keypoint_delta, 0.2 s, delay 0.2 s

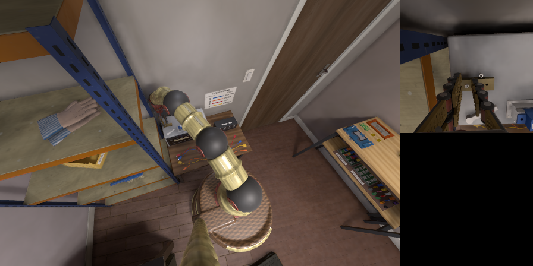R -298 960 632, 1 100 -4, 95 0 31, 18. Base. Camera 1002, 0 88 48, 100 -1 0

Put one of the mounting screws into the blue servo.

R500512498502501501502500501 B500500500
